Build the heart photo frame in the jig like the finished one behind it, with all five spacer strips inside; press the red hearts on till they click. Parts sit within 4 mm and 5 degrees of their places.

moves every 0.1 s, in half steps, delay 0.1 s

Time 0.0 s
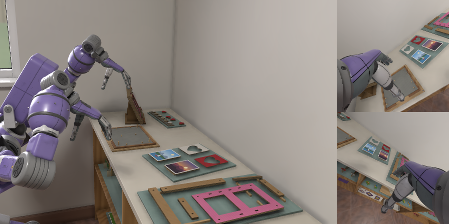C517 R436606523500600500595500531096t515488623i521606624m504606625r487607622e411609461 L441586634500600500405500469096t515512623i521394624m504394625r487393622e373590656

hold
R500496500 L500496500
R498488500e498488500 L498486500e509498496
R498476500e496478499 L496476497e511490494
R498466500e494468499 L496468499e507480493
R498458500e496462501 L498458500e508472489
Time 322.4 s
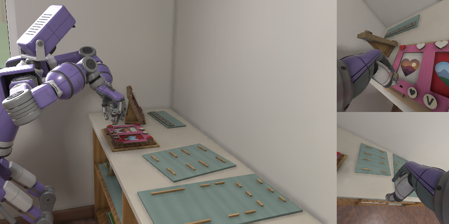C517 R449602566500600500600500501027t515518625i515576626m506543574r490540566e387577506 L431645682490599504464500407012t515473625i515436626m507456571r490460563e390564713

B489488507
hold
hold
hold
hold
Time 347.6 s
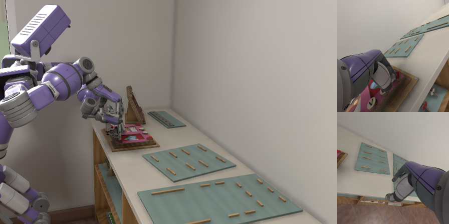C517 R448601563500600500600500503027t515518625i515576626m506543574r490540566e387577500 L444652638533593486407535512000t521456580i517452625m506456574r490460566e384582711

Li499493502
L500524500
L502506499i499494502
L503482498i499493502
L508450488i499497501e505458493
L510422477i500503499e509440485
L513414464i501505499e514434473
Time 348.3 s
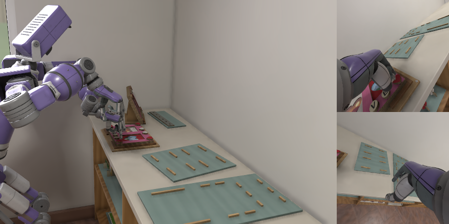C517 R448601563500600500600500503027t515518625i515576626m506543574r490540566e387577500 L444647637532594486406533512000t521456580i516446626m506456574r490460566e384578711

L517412454i501505499e518434465
L518418452e514440463
L518422455e511444463
L514436463e508456465
L512446467e505460471
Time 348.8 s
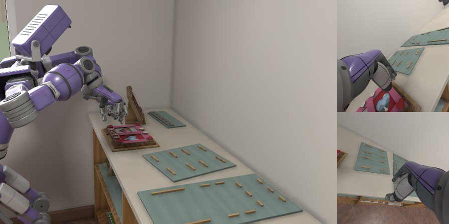C517 R448602563500600500600500503027t515518625i515576626m506543574r490540566e387577500 L448625625531594487406533512000t521456580i517452625m506456574r490460566e388561702

L512456473
L508468481
L504484492
hold
hold
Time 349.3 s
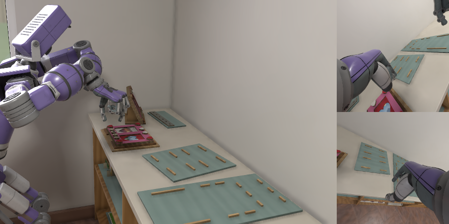C517 R448601563500600500600500503027t515518625i515576626m506543574r490540566e387577500 L451614619531594487406533512000t521456580i517452625m506456574r490460566e388554697

L500502500
hold
hold
L500502500
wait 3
Lt500500503i499496501m500500501
Lt499503520i499481504m499499513r500501506
Lt496522539i500466504m498487534r499497528
Lt495545539i503457501m498457546r497469551
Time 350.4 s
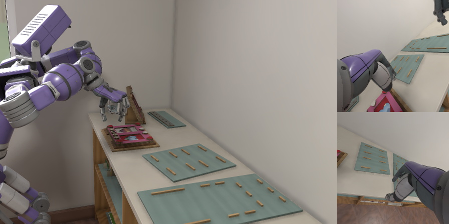C517 R448601563500600500600500503027t515518625i515576626m506543574r490540566e387577500 L451614619531594487406533512000t521456587i516445626m506457578r490460568e388554697

Lt496548522i505464497m499447534r496441546
Lt498535504i504476496m500454514r498444524
Lt499517497m500476501r501468504
Lm500489499r501485498
hold
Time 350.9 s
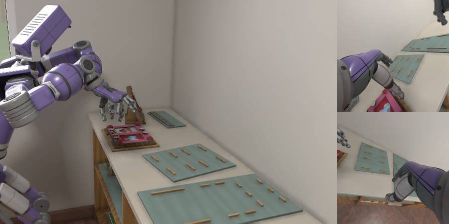C517 R448602563500600500600500503027t515518625i515576626m506543574r490540566e387577500 L451614619531594486406533512096t516510624i521395625m504397626r487401623e388554697

hold
hold
hold
hold
hold
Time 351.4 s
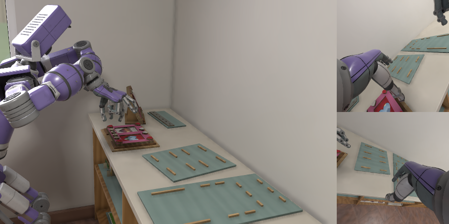C517 R448602563500600500600500503027t515518625i515576626m506543574r490540566e387577500 L451614619531594487406533512096t515513623i521395625m504393625r487394622e388554697

hold
hold
hold
hold
hold
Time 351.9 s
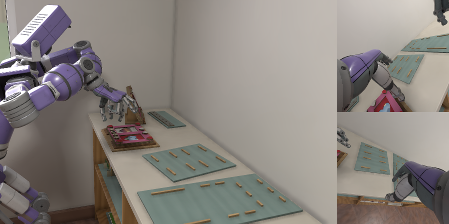C517 R448602563500600500600500503027t515518625i515576626m506543574r490540566e387577500 L451614619531594486406533512096t515513623i521395625m504393625r487394622e388554697

done
